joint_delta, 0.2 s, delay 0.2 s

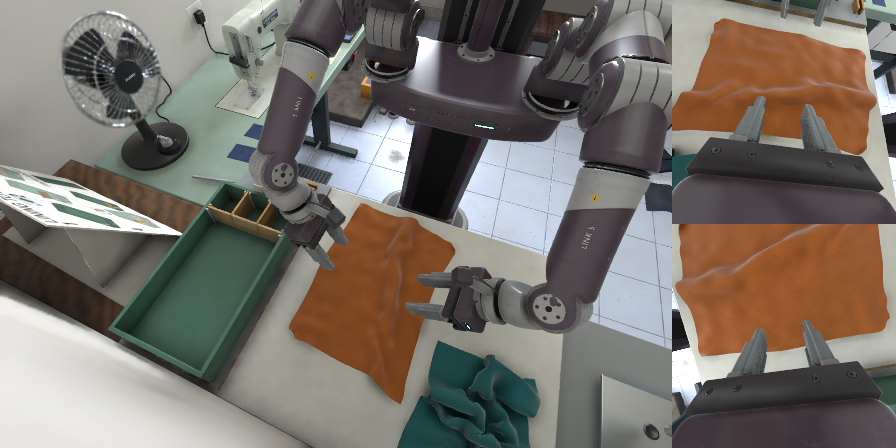R joints 5 32 42 58 -147 -53 -113, 535 -136 66, 2 43 -90, 100 -6 0, 51. L joints 3 51 28 55 -127 -66 -129, 556 50 65, -5 -74 -67, -100 7 0, 51. Torso joints 703. Base. Camera 814 15 657, -49 -25 -84, -39 92 -4

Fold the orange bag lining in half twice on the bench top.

R499504498497500500501500 L499507497494499499502500
